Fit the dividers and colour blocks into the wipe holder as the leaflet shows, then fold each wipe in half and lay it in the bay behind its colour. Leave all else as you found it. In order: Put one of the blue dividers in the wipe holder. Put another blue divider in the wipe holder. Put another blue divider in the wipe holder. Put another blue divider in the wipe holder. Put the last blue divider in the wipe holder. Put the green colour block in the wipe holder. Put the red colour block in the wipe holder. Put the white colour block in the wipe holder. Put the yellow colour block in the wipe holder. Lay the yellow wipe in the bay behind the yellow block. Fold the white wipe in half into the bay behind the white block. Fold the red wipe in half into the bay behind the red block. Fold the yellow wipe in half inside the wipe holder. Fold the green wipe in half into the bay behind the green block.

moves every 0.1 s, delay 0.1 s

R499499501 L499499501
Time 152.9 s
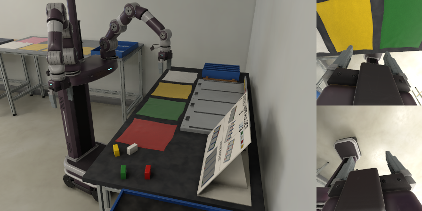C526 R382641547500600500451500413094e372537599 L511636661499600501451500413094e459544691

R500496501 L499497501
R500489501e500491500 L500490501e500491500
R499481501e500482500 L500481502e501482500
R499475501e500477500 L500475502e500477500
R499474502e500477501 L499474501e499478500
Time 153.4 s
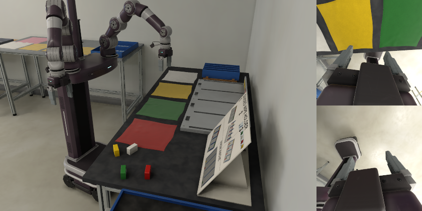C526 R382635547500600500451500413094e372533599 L511630661499600501451500413094e458540691

R500476502e500478501 L499476501e499479500
R500481501e501481498 L499481501e501481500
R500488501e501486496 L500489501e502485499
R499496501
hold
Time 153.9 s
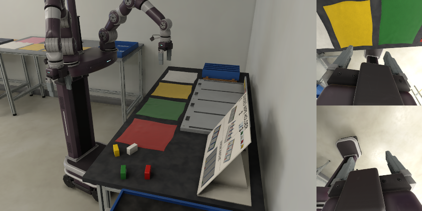C526 R382626547500600500451500413094e372523599 L511621661499600501451500413094e458530691

hold
hold
hold
B502501501
B508503503
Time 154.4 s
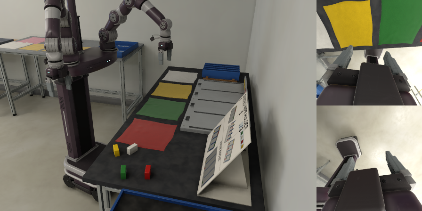C526 R382626547500600500451500413094e372522599 L511621661499600501451500413094e459529691

R501499501 B517506505
B525510508
B533514511
B540516514
B547519516
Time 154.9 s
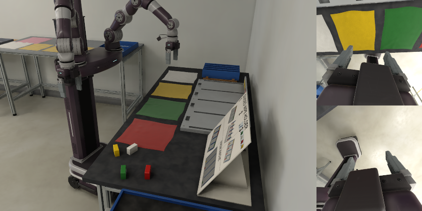C526 R399626546500600500454500411094e385522597 L524621664500600501454500411094e470530692

B552521518
B557523519
B561525520
B563526522
B565527523
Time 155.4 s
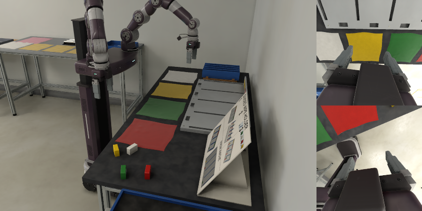C526 R441626544500600500460500408094e422522595 L558621670499600501460500408094e500530694

L499499502 B566527522
B565527522
B563526522
B560525520
B557523519
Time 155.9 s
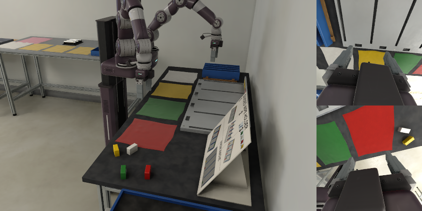C526 R490626546500600500468500405094e466522595 L596621682499600501468500405094e535529701

B552521518
B546519516
B540516513
B533513511
B525510509
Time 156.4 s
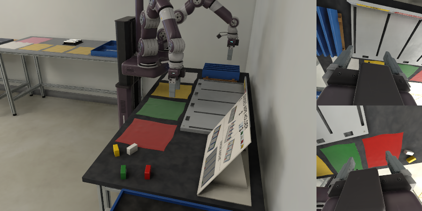C526 R525626551500600499474499404094e500522598 L623621692499600500473500404094e562529708

B516507506
B508503503
hold
hold
hold
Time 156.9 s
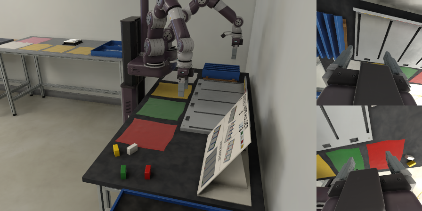C526 R533626552500600500475500403094e510522599 L628621695499600500475500403094e570529710

hold
hold
hold
hold
L499502511500500500497
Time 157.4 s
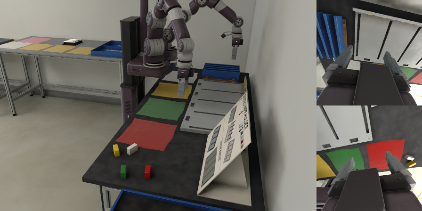C526 R533626552500600500475500403094e510522599 L629621695499600501475500403094e571529710

R499499501 L501505522500500500491
L503509534
L504511543500500500493
L504512547
L503513547500500499494
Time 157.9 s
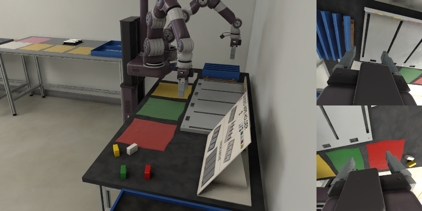C526 R533626552500600500475500403094e510522599 L630625710499600500475500403078e572530716

L503513547
L503512547501500499494
L503512548
L504513548501500500493
L504513547
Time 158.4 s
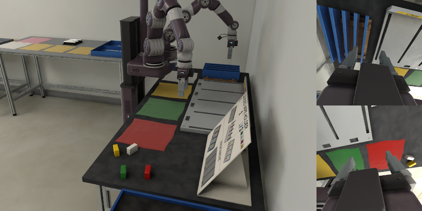C526 R533626552500600500475500403094e510522599 L631632735500600500474500403059e576533729

L504512547500500499494
L503512547
L503513547501499499494
L503513547
L503515546501500500494
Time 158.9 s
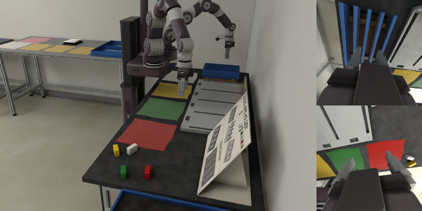C526 R533626552500600500475500403094e510522599 L633640760500600499475499403047e579540742

L503519543
L501524541501500499495
L500526535501500499500
L499524529
L498519521
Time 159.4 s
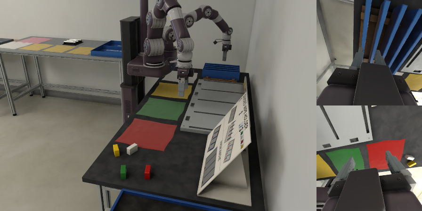C526 R533626552500600500475500403094e510522599 L633652781500600499475499403036e583553755

L498514515
L499507507
L500502502500500500497
hold
hold
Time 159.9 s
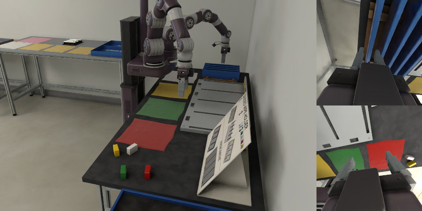C526 R533626552500600500475500403094e510522599 L633657787500600500475499403033e584560760

hold
hold
hold
L498498500
hold
L498498500
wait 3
L496501500
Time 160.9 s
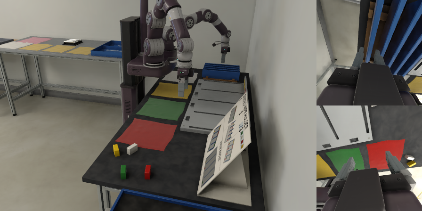C526 R533626552500600499475500403094e510522599 L633657786500600500475499403033e583559760

L492505500501500499500
L488508501
L486511502
L487514502
L490516502
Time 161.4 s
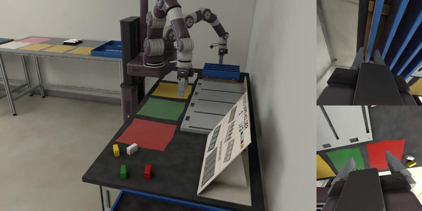C526 R533626552500600500475500403094e510522599 L628661787500600500475500403033e582558760

L494516501
L497514500
L498511500
L498507500
L498503500
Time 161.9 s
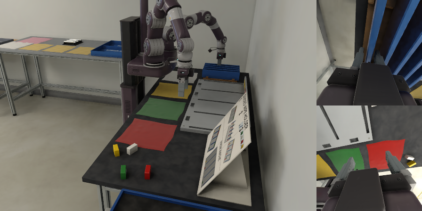C526 R533626552500600500475500403094e510522599 L626669787500600500475500403033e583563762

hold
hold
L500499500500500500467
hold
hold
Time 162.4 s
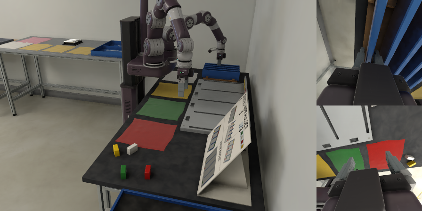C526 R533626552500600500475500403094e510522599 L626670787500600500475500403019e583563762

hold
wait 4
L499489500
L499478500
L499463500
L497455497
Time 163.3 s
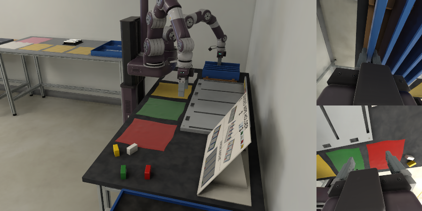C526 R533626552500600499475499403094e510522599 L626664787500600500475500403018e582560762

L496457487
L495467474
L493481462
L492493455
L492499452
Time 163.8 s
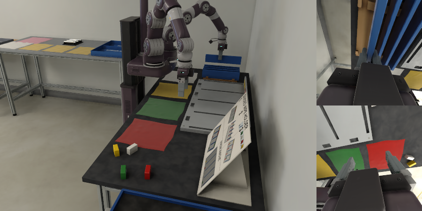C526 R533626552500600499475499403094e510522599 L624648775500600501475501403018e577545754

L491500452
L491500452
L490500452499500500500
L490500451
L491500452
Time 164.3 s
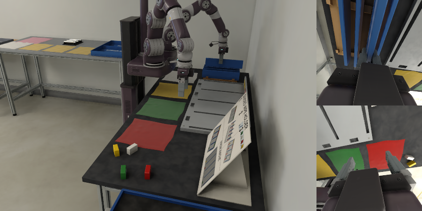C526 R533626552500600499475499403094e510522599 L620649750500600501475501403018e577538740

L491500452
L491500452
L491501452
L492505455
L493515467
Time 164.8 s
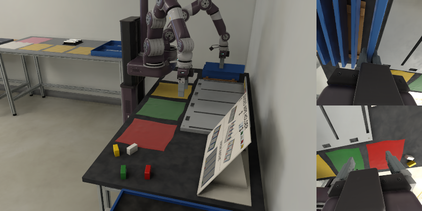C526 R533626552500600499475499403094e510522599 L617650724500600501475501403018e576536725

L496525481
L498526493
L499520499
L499510501
hold
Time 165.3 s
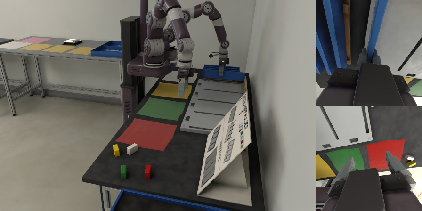C526 R533626552500600500475500403094e510522599 L616661717500600501475501403018e581543719

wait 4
L500499501
hold
L500499501
hold
hold
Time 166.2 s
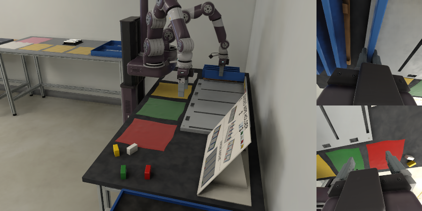C526 R533626552500600500475500403094e510522599 L616662717500600501475501403018e581543719

L499498501
L499499501
L499500501
L499502500
L499503500
L498504500
L498504500
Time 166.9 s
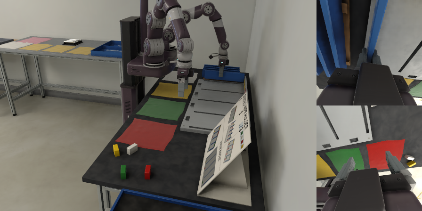C526 R533626552500600500475500403094e510522599 L615663717500600501475501403018e582544719

L499504501
L499504501
L499505500
L499505500
L500504501
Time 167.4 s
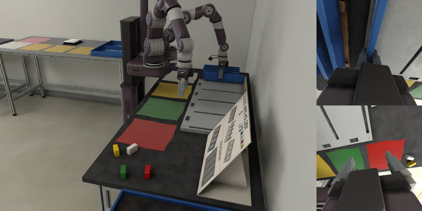C526 R533626552500600500475500403094e510522599 L615666717500600501475501403018e583547719

L499504501
L499505501
L499504501
Re500501500 L500504501e506503500
L500504501
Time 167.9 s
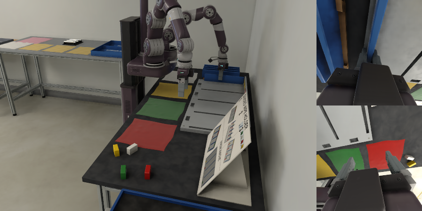C526 R533626552500600500475500403094e510522599 L615669717500600500475500403018e584549719

L499504501
L499499501
hold
hold
hold
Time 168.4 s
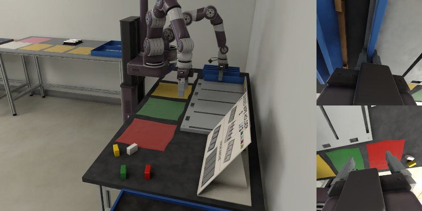C526 R533626552500600500475500403094e510523599 L615670717500600500475501403018e586549719

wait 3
L499500501
L499503501
L499506501
L499507501
L499508501499500500500
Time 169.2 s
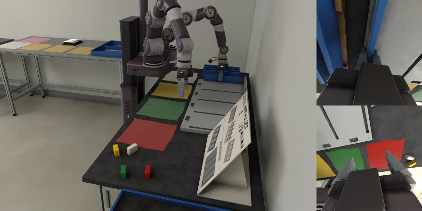C526 R533626552500600500475500403094e510523599 L615670717500600501475501403018e586550719

hold
hold
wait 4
L499509502
hold
hold
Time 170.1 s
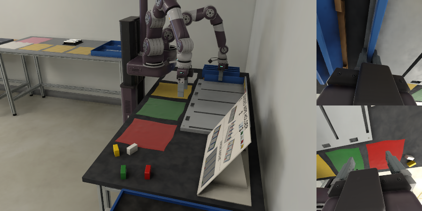C526 R533626552500600500475500403094e510523599 L615670717501600500475500403018e586550719

hold
L499508501
L499507501
hold
L499506502
hold
